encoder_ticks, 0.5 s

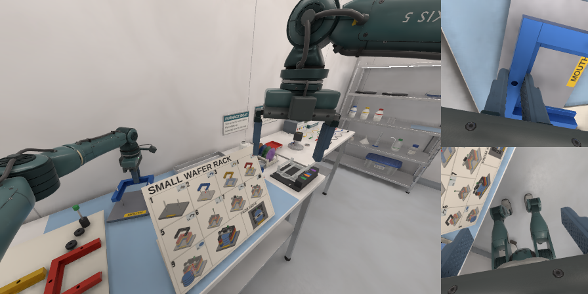R joints 133 20 -102 86 -50 97 -116, 413 -56 376, 0 0 -100, 0 -100 0, 110. L joints 91 49 -97 46 92 -86 -67, 562 500 101, -1 5 -100, -90 -44 -1, 17. Torso joints 409. Base. Camera 119 20 518, 88 19 -44, 21 -98 0
3561,2274,892,3025,1476,3154,732,110,3078,2610,939,2571,3099,1074,1284,17,409,0,0,2048

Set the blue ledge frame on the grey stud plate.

3562,2275,892,3027,1476,3154,733,110,3014,2583,942,2538,3085,1117,1283,0,409,0,0,2048
